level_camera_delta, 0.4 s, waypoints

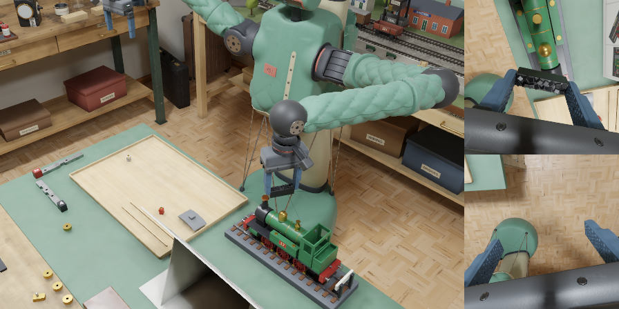R -406 717 1725, 0 100 0, -79 0 61, 110. L 132 817 959, 0 100 1, -96 0 -28, 66. Base. Camera 1047, 0 60 80, 100 -1 0

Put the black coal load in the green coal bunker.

R500500500500500500500 L599526384499450499490 B500500500
